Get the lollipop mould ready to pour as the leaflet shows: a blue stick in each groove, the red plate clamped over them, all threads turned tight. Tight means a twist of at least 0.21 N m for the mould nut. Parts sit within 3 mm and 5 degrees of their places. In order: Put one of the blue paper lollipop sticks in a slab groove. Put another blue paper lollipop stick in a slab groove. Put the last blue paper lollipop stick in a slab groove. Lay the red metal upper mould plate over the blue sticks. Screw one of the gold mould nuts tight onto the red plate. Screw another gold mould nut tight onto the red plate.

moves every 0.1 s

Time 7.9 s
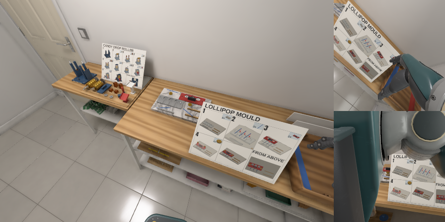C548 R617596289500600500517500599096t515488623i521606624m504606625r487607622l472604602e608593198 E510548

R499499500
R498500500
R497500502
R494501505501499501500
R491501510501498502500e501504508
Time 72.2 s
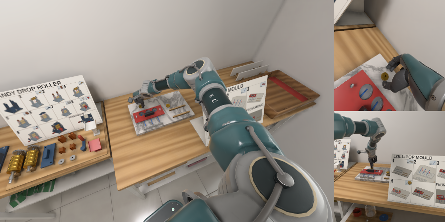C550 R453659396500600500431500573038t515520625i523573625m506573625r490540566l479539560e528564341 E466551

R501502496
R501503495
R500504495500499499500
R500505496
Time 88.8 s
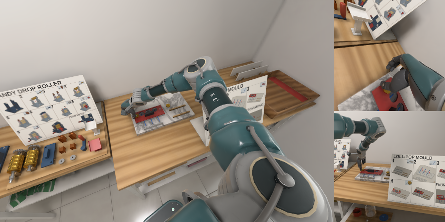C550 R441658374500600499415501553040t521518625i524573625m507573625r490540566l478539560e528563342 E466551

R507499513t492508499
R512499510t489504499
R515500503501500500500t491498500
R515501497t493494501
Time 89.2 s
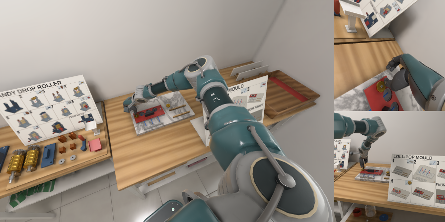C550 R444657378500600499415500553028t513530623i524573625m507573625r490540566l478539560e530562342 E466551

R512501491t497492501
R508500488t500491501
R504500486t503491502e505499500
R499500485t505492502
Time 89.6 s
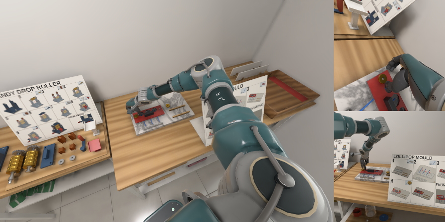C550 R448658375500600500415500553037t508521624i524573625m507573625r490540566l478539560e534562342 E466551

R494499486t507496501
R490500488t508499500
R487499494t508503500
R487499499t506505500
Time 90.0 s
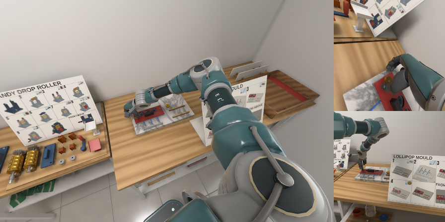C550 R445658371500600500415500553045t515513625i524573625m507573625r490540566l478539560e533564342 E466551

R489499505t503507500
R492499508t500509499
R497498511t497509499
R501498512t495508499
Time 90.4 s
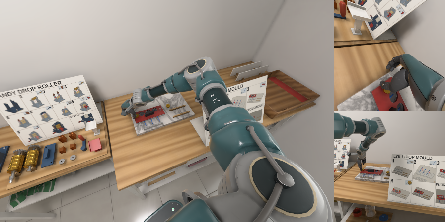C550 R441658374500600499415500553039t523519625i524573625m507573625r490540566l478539560e529564342 E466551

R507498512t492506499
R512500509t490502499
R515500504t490498500
R515501498t491493501
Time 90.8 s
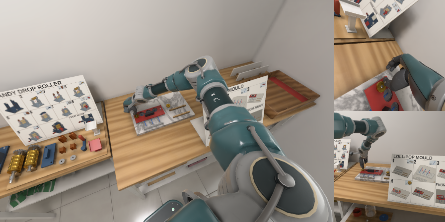C550 R443657378500600500415500553028t517530622i524573625m507573625r490540566l478539560e530563342 E466551

R513501492t494490502e508498501
R510501487t498488502
R505501484t501488502
R499500485t504492501
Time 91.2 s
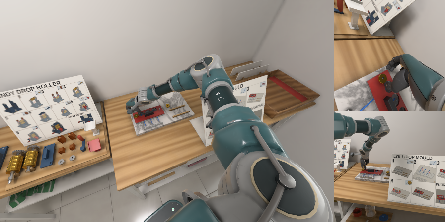C550 R448657375500600500415500553039t508519624i524573625m507573625r490540566l478539560e534562342 E466551

R494500487t506496501
R491500490t506499500
R488499494t506503500
R487499499t504505500
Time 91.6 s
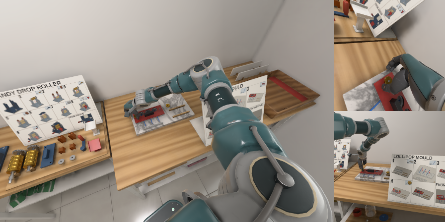C550 R445657371500600500415500553046t515512625i524573625m507573625r490540566l478539560e533563342 E466551

R489499505t503508500
R492499509t501510499
R497498512t499511499
R502499513t496510499
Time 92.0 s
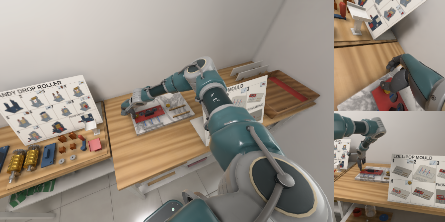C550 R441658374500600499415500553040t522518625i524573625m507573625r490540566l478539560e529563342 E466551

R507499512t492507499e498494500
R512499509t491503499
R515500504t490498500
R516501498t492494501
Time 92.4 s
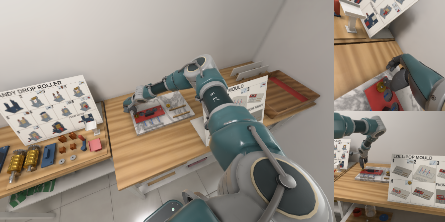C550 R444657378500600500415500553028t516530622i524573625m507573625r490540566l478539560e530562342 E466551

R514501492t494491502
R511501488t497488502
R505502485t501487502
R500501484t504488502
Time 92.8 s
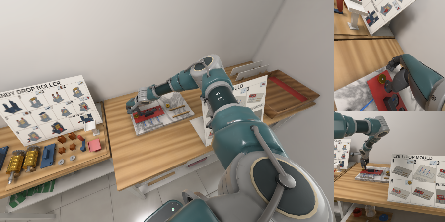C550 R448657375500600500415500553036t507522624i524573625m507573625r490540566l478539560e534562342 E466551

R494500486t507492501
R491500489t508498501
R488500495t507502500
R488499499t505505500
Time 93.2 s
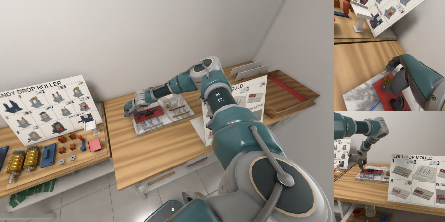C550 R445658371500600500415500553046t515512625i524573625m507573625r490540566l478539560e533563342 E466551

R490499504t502507500
R493499508t500509499
R497499511t498509499e489495500
R502499513t495510499
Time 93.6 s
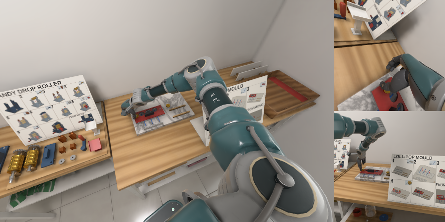C550 R441658374500600499415500553042t522516625i524573625m507573625r490540566l478539560e528563342 E466551

R507499512t492509499
R512500510
R515501504t490500500
R516501498t492495500
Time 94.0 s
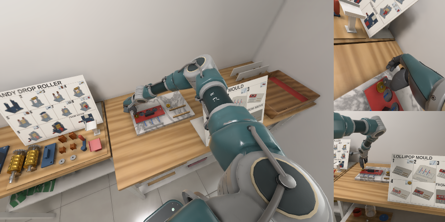C550 R443657378500600500415500553029t518529623i524573625m507573625r490540566l478539560e530562342 E466551

R514501492t494491501
R512501487t498489502
R510501481t501488502
R511501479t504489502
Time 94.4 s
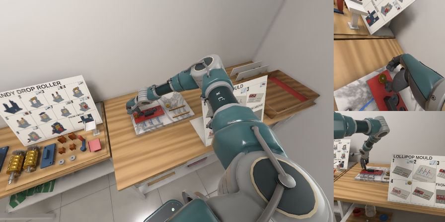C550 R448658374500600500415500553037t508522624i524573625m507573625r490540566l478539560e535562342 E466551

R506500485t506494501
R503500493t504500500
Rt503503500
hold
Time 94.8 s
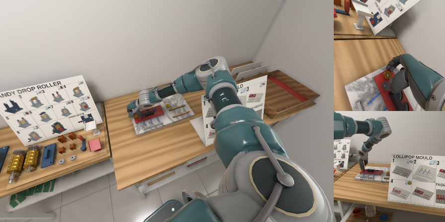C550 R450658371500600500415500553040t514518624i524573625m507573625r490540566l478539560e538563342 E466551

R500500499500499500500
R500500498500494500500
R500499498500488500500e492493502
R500499499500485499500e493492501
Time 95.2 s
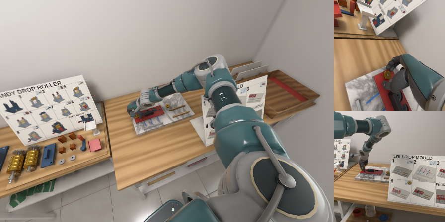C550 R450658371500600500411500545038t515520625i524573625m507573625r490540566l478539560e537561342 E466551

R500500499500484499500e497503500
R499500498501484500500
R501501497500484500500e513527495
R501499497500484500500
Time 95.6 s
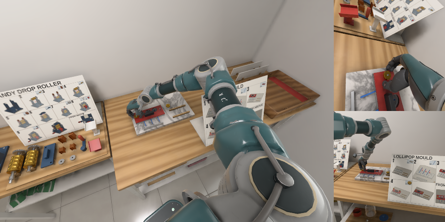C550 R450658371501600500403501524038t515520625i524573625m507573625r490540566l478539560e538565341 E466551

R502500498500487500500
hold
R499500498500498500500
hold
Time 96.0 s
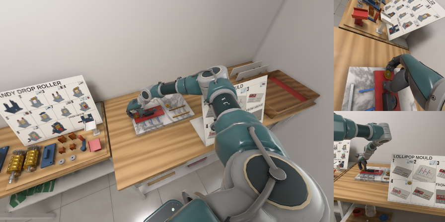C550 R450658371500600499401500512038t515520625i524573625m507573625r490540566l478539560e540570340 E466551

hold
R499499497t500506500i500495500m500495500
R499498497t500511500i500489500m500489500
R499498497t500512500i500488500m500488500
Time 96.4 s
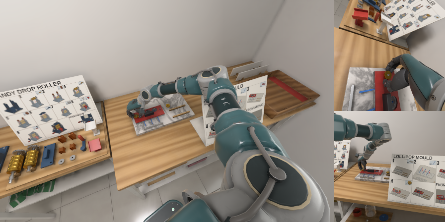C550 R450658371500600499401500512024t515527625i524566626m507566626r490540566l478539560e540570340 E466551

R499499498500501500500t500505499i500497499m500497499
R499499498t502517495i499495498m499494497r500500498l501501498
R499499498500501500500t503528489i498489496m499489494r500500497
R499498498501501500500t504531487i498487495m499487494l501500497
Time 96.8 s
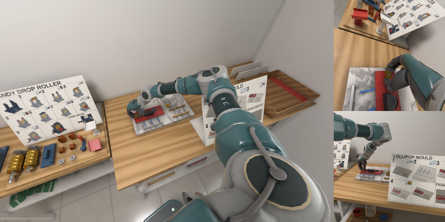C550 R450658371500600499401501513019t515530624i524564625m506564625r490540564l479540558e540570340 E466551

R498498498501502500500t504531487i498485495m500485494r500500497l500500498
R498498499501508500500r500500497l500500498e494489503
R498498499500515500500i497485495l501500498
R499497499500519501500r500500497l501501498e492482504
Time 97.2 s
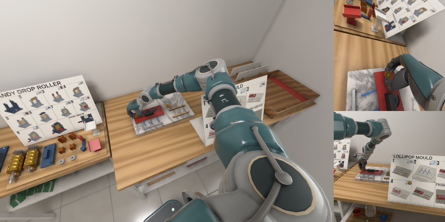C550 R450658371501600499404501527019t514530624i524563625m507564625r490540561l479540555e538565342 E466551

R499498498500520501500e500494501
R499499497500522500500r500501497l500500498e507511498
R499499498500523500500t507531487l500500498
R500499499500523500500
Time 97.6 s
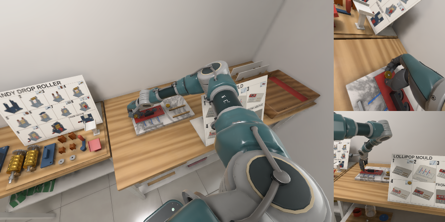C550 R450658371500600499417501555018t512530624i524562625m507565625r490541558l479540552e540566341 E466551

R500498499500521500500
R500498499501519500500t509531487r500501499l500501499
R500498499501518500500
R500498500501516500500t510531487m498484492
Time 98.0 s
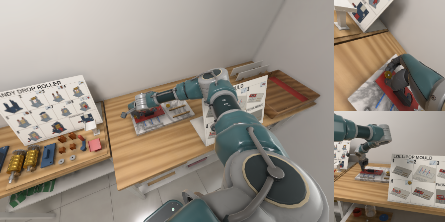C550 R450658371500600500434500575019t511530624i524562625m507565625r490542557l478541551e541571340 E466551

R500498500500511500500r499501499l500501499
R500498500500508500500
R500498500500507500500
R500499499500498500500
